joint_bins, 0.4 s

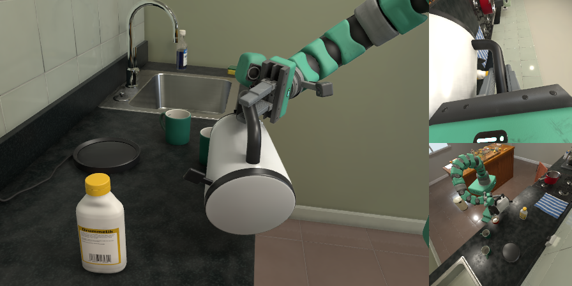R joints 49 14 28 23 28 27 -50, 432 -308 285, 76 64 -13, 2 17 98, 22. Torso joints 446. Camera 632 260 512, -23 -87 -44, -97 22 6

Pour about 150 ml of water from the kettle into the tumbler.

125 130 128 125 133 132 134 0 128
